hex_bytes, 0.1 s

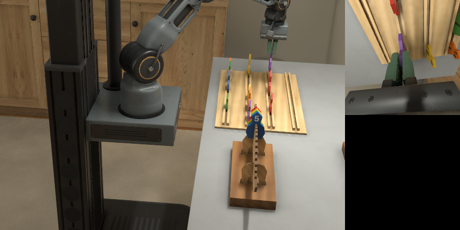R 384 735 1971, 0 100 1, -99 0 12, 6. Base. Camera 888, 1 46 89, 100 -2 0

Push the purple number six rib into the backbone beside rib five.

87D8107337FB80B7ABFFF800800800
